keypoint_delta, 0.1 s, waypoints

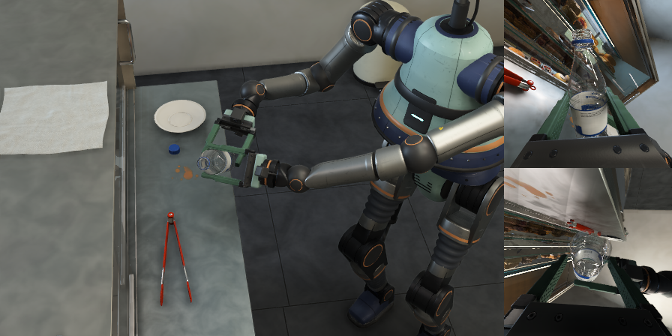R -90 1250 1371, -35 19 -92, 94 9 -34, 80. L -118 1217 1319, -96 -1 29, 18 -78 60, 62. Camera 1352, -1 69 73, 100 1 0

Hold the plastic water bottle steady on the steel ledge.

R498492514501501501501502501 L501500499500507502499494500
